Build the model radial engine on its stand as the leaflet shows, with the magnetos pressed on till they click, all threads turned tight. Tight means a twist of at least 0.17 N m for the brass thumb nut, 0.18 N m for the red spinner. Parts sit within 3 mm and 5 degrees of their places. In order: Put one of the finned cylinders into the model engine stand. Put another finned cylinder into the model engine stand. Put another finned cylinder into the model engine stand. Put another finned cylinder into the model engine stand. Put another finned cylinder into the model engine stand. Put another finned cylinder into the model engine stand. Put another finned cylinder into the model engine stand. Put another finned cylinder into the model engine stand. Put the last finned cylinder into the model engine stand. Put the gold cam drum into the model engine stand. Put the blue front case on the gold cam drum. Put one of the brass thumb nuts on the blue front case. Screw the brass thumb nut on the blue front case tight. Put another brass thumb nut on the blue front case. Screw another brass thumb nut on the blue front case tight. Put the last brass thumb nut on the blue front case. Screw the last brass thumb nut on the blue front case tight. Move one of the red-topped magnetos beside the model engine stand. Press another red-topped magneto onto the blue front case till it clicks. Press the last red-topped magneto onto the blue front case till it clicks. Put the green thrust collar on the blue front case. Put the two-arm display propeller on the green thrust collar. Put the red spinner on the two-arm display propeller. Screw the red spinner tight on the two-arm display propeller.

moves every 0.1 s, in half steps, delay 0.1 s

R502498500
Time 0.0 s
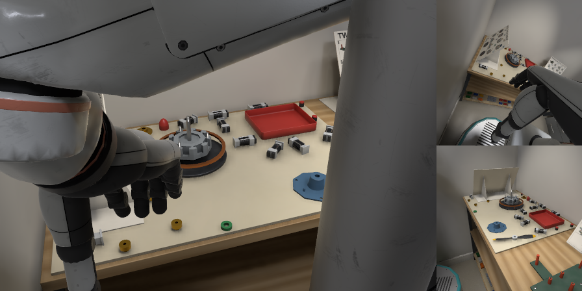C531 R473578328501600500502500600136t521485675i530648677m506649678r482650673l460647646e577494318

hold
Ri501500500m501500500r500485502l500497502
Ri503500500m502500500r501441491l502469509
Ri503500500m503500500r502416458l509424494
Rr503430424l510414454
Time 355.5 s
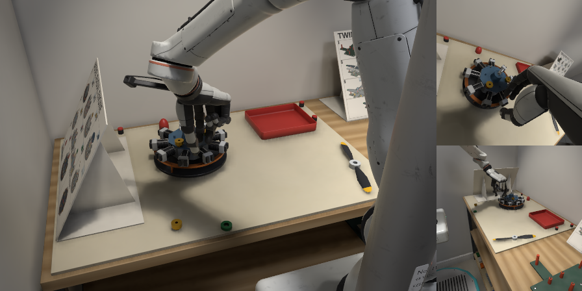C531 R487625462505600499528499596034t522539677i534594678m509594678r486557594l470555585e545507374

R489522385496450498500
R489520391496452498500
R489520393496452496500
R490518405498458496500
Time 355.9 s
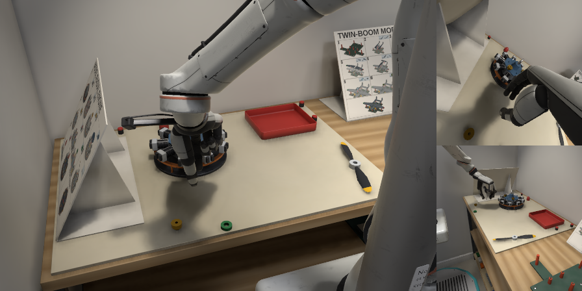C531 R484630438509600502489499599034t522539677i534594678m509594678r486557594l470555585e556502362

R492514420498464498500
R493512434496470500500
R495510446496476500500
R496506462498482500500
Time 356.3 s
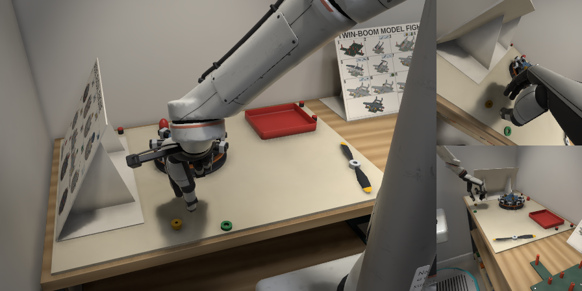C531 R483633421510599504464500593034t522538677i534594678m509594678r486557594l470555585e563501356

R497504474498488500500
hold
R500500498
hold
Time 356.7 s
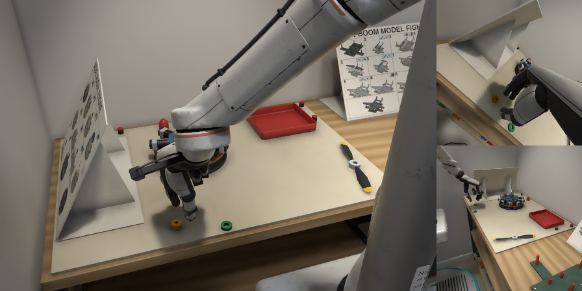C531 R482634416510599505457500590034t522538677i534594678m509594678r486557594l470555585e566501355

hold
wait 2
R502500502
R502500504
hold
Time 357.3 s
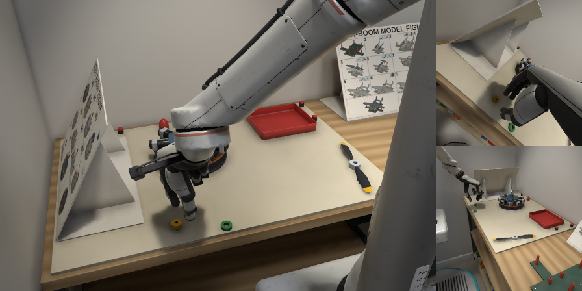C531 R482634416510599504457501590034t522538677i534594678m509594678r486557594l470555585e566501355

R502498500
hold
hold
R494504500
R480514501
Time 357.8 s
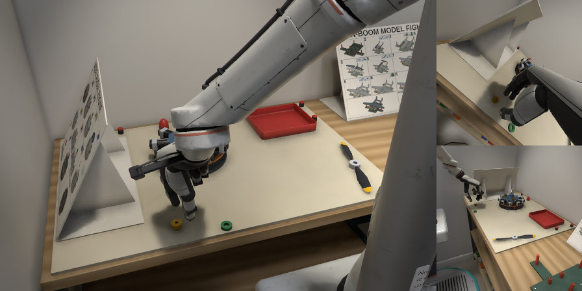C531 R482634416510599504457501590034t522538677i534594678m509594678r486557594l470555585e565501355

R474524501
R478532501
R488536499
R496532500
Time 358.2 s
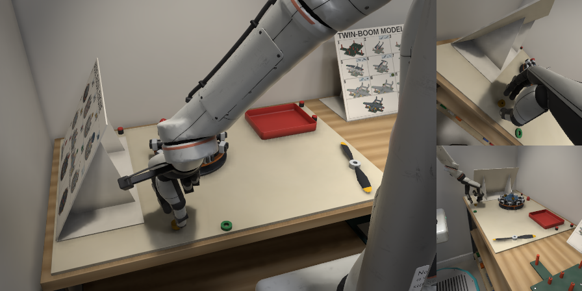C531 R477640416511599504457501590034t522538677i534594678m509594678r486557594l470555585e557502358

R502524500
R504518500
R502510500
hold
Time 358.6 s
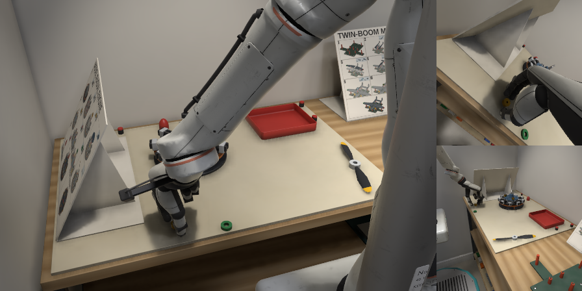C531 R476646416510599504457501590034t522538677i534594678m509594678r486557594l470555585e552503360

hold
Rt500501500m500499500
Rt500506500i500495500m500494500
hold
Rt500505500i500495500m500494500
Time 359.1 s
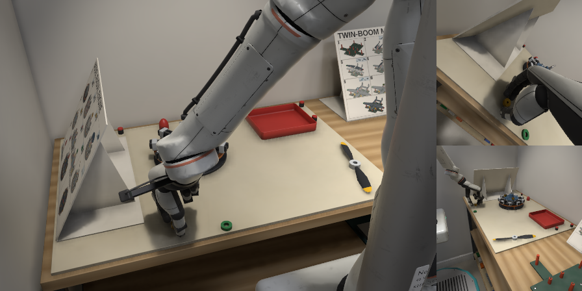C531 R476646416510599504457501590028t522542677i534592678m509591678r486557594l470555585e551503360

Rt500505500i500495500m500494500
Ri500495500m500494500
Rt499505500i500495500m500494500
Rt499500500i500495500m500500499
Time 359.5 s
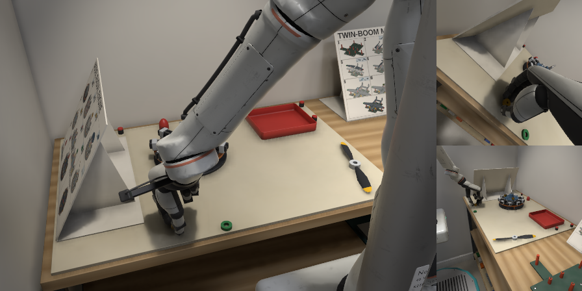C531 R476646416510599504457501590018t522546677i534585678m509585679r486557594l470555585e551503360

R504500500i500495500
Ri500495500
Rt500508498i499498499m500496499r500500499
Rt502517496i499495498m500492498r500500496l500501497
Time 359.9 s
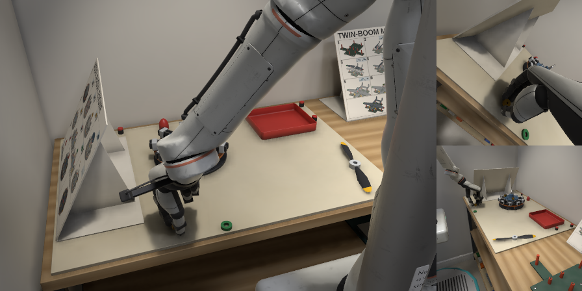C531 R476646416510599504457501590017t521545677i534581679m509586678r486557594l470555585e552503360

Rl501500496
R502484500t502517495i499494497m500492496r500500496l501501496
R500462502t502517495i498493497m499491496r500500496l501501496
R493442518500502500500t502518494i498492497m499490495r500500496
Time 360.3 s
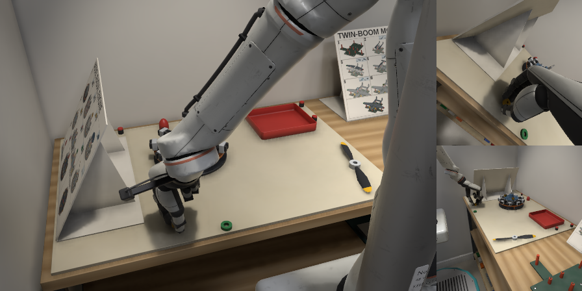C531 R476644416510599504457501590014t521548677i534581678m509585678r486557589l470556581e553503360

R482434539500506500500t502519493i498491497m499489495r499500496l501501497
R469442565500512500500t502521493i498490497m500488495r499501496l500501497
R456458588500518500500t502522493r500501496l500501497
R451470606500522500500i498489496r500501496l500501497
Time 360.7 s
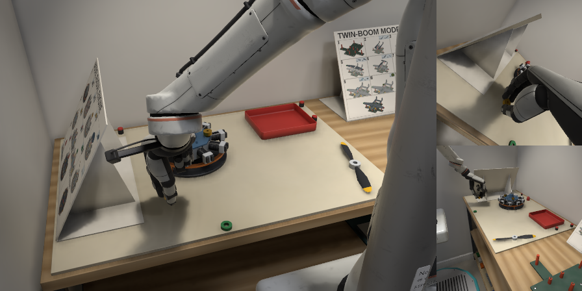C531 R471631427510599503463501593013t521548676i534581678m509585678r486557584l470558576e556502359

R453478612500522500500m499487495r500501497l500501497
R463478616502524500500r499502498
R474478619504524500500
R490478622504524500500t503523493i497491497r499502499l500501499
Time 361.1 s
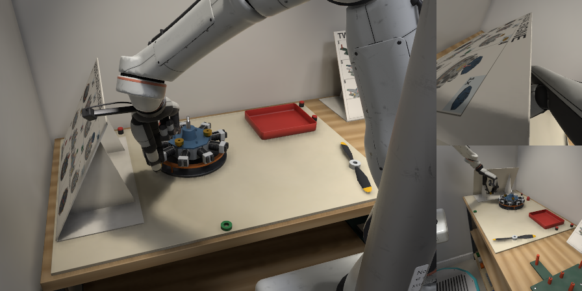C531 R461626452511599500480502598013t521548677i534581678m509584678r486559581l469559573e542507370

R504478620504524500500
R519478617504524502500
R531478614504522502500
R535482604504520500500
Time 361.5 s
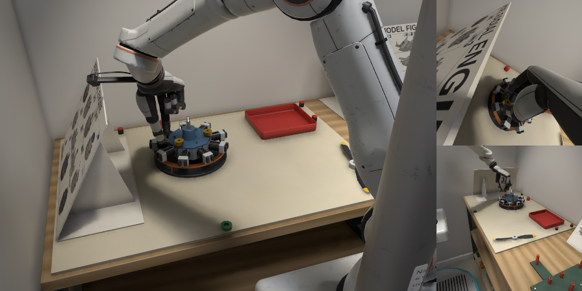C531 R462622478511599498498503600013t521548677i534581678m509584678r485560580l469560572e533514383

R534486594504518500500
R529496575504514500500
R523508559504512500500
R516518539504508500500
